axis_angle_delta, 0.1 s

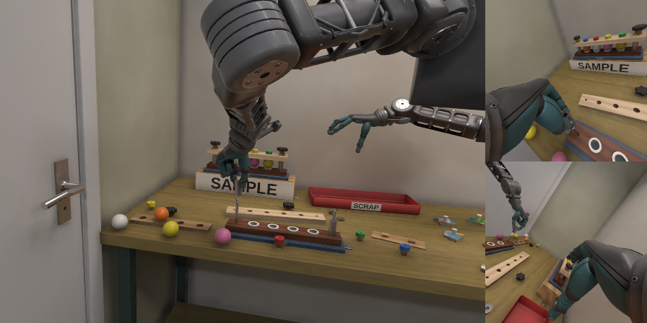R 355 -263 1097, 38 32 -87, 67 55 50, 96, tips 15 -12 123, 21 106 124, 4 106 125, -13 107 122. L 445 204 1004, -4 -25 -97, -99 16 0, 4, tips 18 -32 124, 16 -59 125, 7 -45 62, -11 -43 56. Base. Camera -126 874 1263, 63 -75 -22, -76 -65 6

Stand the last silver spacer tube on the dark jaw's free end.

left position: 0.0 0.0 -0.1; rotation: 0.88 -0.48 -0.01 0.9; gripper: 0.0; thumb: 0.1 -1.1 -0.3; index: 0.2 1.0 -0.3; ring: 0.0 0.0 -0.1
base: 0.0 0.0 0.0
